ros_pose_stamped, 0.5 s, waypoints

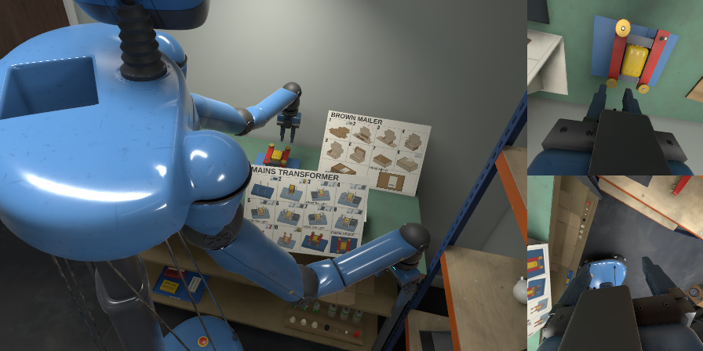R 591 -241 997, 0 0 -100, 0 -100 0, 94. L 611 525 1011, 0 0 -100, -82 57 0, 32. Base. Camera -17 -650 1936, 31 69 -65, 93 -38 4
right_pose: {position: {x: 0.5909, y: -0.2413, z: 0.9969}, orientation: {x: 1.000, y: 0.000, z: -0.001, w: 0.000}}
right_gripper: {position: 0.0940}
left_pose: {position: {x: 0.6115, y: 0.5252, z: 1.0110}, orientation: {x: 0.463, y: -0.886, z: 0.001, w: 0.000}}
left_gripper: {position: 0.0318}
base: {forward: 0.0000, left: 0.0000, turn_left: 0.000}

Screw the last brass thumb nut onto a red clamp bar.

right_pose: {position: {x: 0.5904, y: -0.2411, z: 0.9974}, orientation: {x: 1.000, y: 0.000, z: 0.000, w: 0.000}}
left_pose: {position: {x: 0.4928, y: 0.5487, z: 0.9821}, orientation: {x: 0.708, y: -0.707, z: 0.001, w: -0.002}}
left_gripper: {position: 0.0358}
base: {forward: -0.0001, left: 0.0000, turn_left: 0.000}
